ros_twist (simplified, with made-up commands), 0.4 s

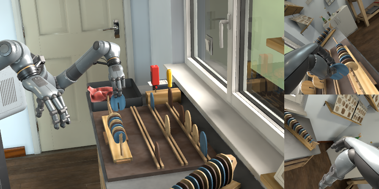R 605 -135 1208, 0 0 -100, 100 0 0, 96, tips 17 -13 122, 29 106 123, 6 107 125, -18 107 121. L 310 497 1027, 12 -6 -99, -78 61 -13, 0, tips 17 -37 123, 24 -53 125, 6 -53 124, -13 -42 56. Base. Camera 1607 -946 1727, -58 73 -34, 79 61 -5

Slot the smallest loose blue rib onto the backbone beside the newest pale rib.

right_twist: {linear: {x: 0.000, y: 0.000, z: 0.000}, angular: {x: 0.00, y: 0.00, z: 0.00}}
right_gripper: {position: 0.096}
right_thumb: {thumb_x: 0.000, thumb_y: 0.000, thumb_z: 0.000}
right_index: {index_x: 0.000, index_y: 0.000, index_z: 0.000}
right_middle: {middle_x: 0.000, middle_y: 0.000, middle_z: 0.000}
right_ring: {ring_x: 0.000, ring_y: 0.000, ring_z: 0.000}
left_twist: {linear: {x: -0.016, y: -0.054, z: -0.026}, angular: {x: -0.01, y: -0.01, z: -0.22}}
left_gripper: {position: 0.000}
left_thumb: {thumb_x: 0.000, thumb_y: 0.000, thumb_z: 0.000}
left_index: {index_x: 0.000, index_y: 0.000, index_z: 0.000}
left_middle: {middle_x: 0.000, middle_y: 0.000, middle_z: 0.000}
left_ring: {ring_x: 0.000, ring_y: 0.000, ring_z: 0.000}
cmd_vel: {linear: {x: 0.000, y: 0.000}, angular: {z: 0.000}}
